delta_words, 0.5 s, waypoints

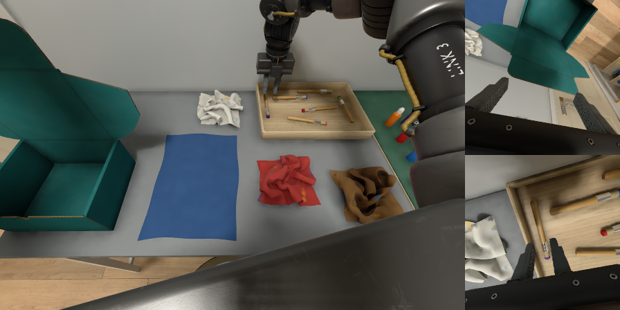R 133 431 584, 0 100 0, 100 0 -1, 26. L -380 47 267, -22 91 36, -96 -13 -26, 110. Base. Head -14 55. Camera 513, 0 82 57, 100 0 0

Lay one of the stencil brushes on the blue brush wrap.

R down 62 away 1 L right 0 B500500500
